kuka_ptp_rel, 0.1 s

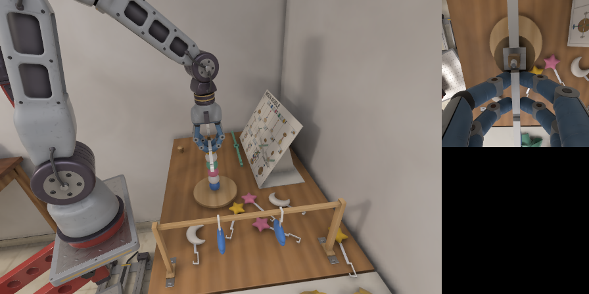R joints 0 7 127 1 47 21, 679 7 1004, -1 2 -100, 93 -37 -1, 5, tips 18 -10 146, 18 11 146, -18 11 146, -18 -10 146. Torso joints 387. Base. Camera 457 -575 1382, 35 77 -53, 89 -45 -8

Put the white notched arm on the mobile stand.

PTP_REL {A1 0.00, A2 0.14, A3 0.06, A4 0.00, A5 -0.19, A6 0.00}
GRIP(0.0)
SET_thumb({thumb_x 0.0, thumb_y -6.0, thumb_z 3.0})
SET_index({index_x 0.0, index_y 9.0, index_z 5.0})
SET_middle({middle_x 0.0, middle_y 7.0, middle_z 3.0})
SET_ring({ring_x 0.0, ring_y -7.0, ring_z 4.0})
